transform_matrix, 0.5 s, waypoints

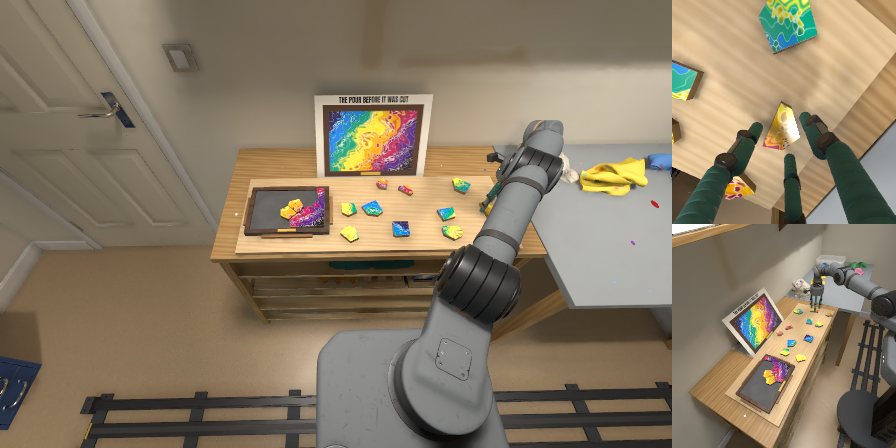R 611 -395 49, 1 -1 -100, 96 -27 1, 58. Base. Camera 12 167 813, 58 -2 -82, -3 -100 0
matrix: 0.272 0.962 0.006 0.611 0.962 -0.272 -0.014 -0.395 -0.012 0.010 -1.000 0.049; gripper: 0.058
base: 0.000 0.000 0.000

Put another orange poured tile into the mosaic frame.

matrix: 0.272 0.962 0.008 0.611 0.962 -0.272 -0.015 -0.395 -0.012 0.012 -1.000 0.040
